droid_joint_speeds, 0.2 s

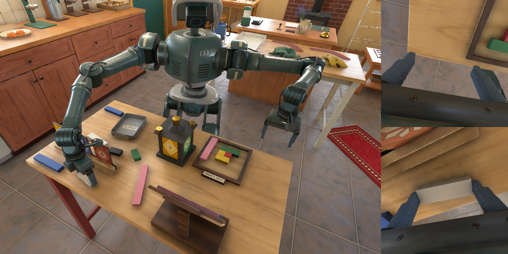R joints 89 32 -110 48 -77 75 42, 608 -324 824, 0 0 -100, 46 89 0, 89. L joints 116 82 -113 113 -86 91 12, 378 400 940, 0 0 -100, -30 -95 0, 96. Torso joints 344. Base. Camera 1040 135 1510, -76 -10 -64, -16 99 3

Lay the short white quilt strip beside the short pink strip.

[0.00, 0.00, 0.00, 0.00, 0.00, 0.00, 0.00, 0.29, 0.00, 0.00, 0.00, 0.00, 0.00, 0.00, 0.00, 0.13, 0.000, 0.000, 0.000, 0.00]
